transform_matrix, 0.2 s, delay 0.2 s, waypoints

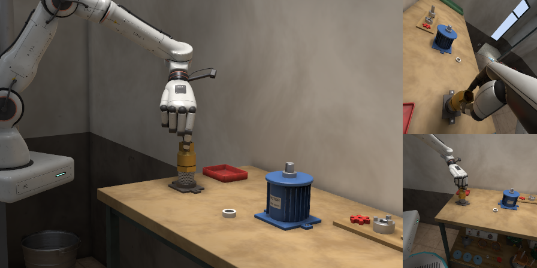R 514 309 146, 0 0 -100, 51 -86 0, 20, tips 24 36 176, 21 92 178, 9 62 93, -14 58 83, -30 57 75. Base. Camera 1475 -1475 585, -44 87 -20, 89 46 2
matrix: 0.857 0.515 0.001 0.514 0.515 -0.857 -0.002 0.309 0.000 0.003 -1.000 0.146; gripper: 0.020; thumb: 0.024 0.036 0.176; index: 0.021 0.092 0.178; middle: 0.009 0.062 0.093; ring: -0.014 0.058 0.083; little: -0.030 0.057 0.075
base: 0.000 0.000 0.000

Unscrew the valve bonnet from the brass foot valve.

matrix: 0.548 0.836 0.006 0.512 0.836 -0.548 -0.003 0.309 0.001 0.007 -1.000 0.149; gripper: 0.005; thumb: 0.022 0.054 0.172; index: 0.025 0.071 0.171; middle: 0.009 0.062 0.091; ring: -0.015 0.059 0.081; little: -0.030 0.058 0.073
base: 0.000 0.000 0.001
